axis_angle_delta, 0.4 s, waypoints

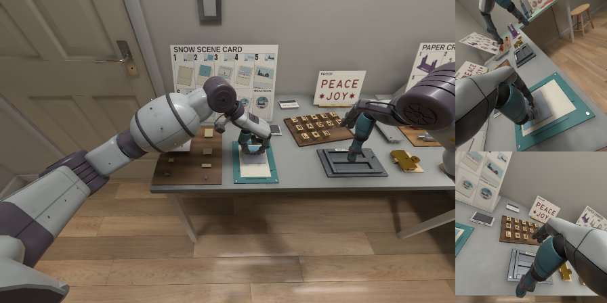R 680 -217 156, 0 0 -100, 100 0 0, 119, tips 21 -14 152, 30 130 154, 6 130 155. L 650 56 39, 0 0 -100, -30 95 0, 9, tips 21 -38 153, 23 -79 155, 9 -54 89. Base. Head 17 51. Camera 212 22 557, 61 18 -77, 29 -96 0

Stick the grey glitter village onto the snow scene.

right position: 0.0 0.0 0.0
left position: -0.2 -0.1 -0.6; rotation: -0.01 0.00 1.00 1.5; gripper: 0.6; thumb: 0.0 -0.2 -0.1; index: 0.0 0.1 0.0; middle: 0.0 0.0 -0.1
base: 0.0 0.0 0.0
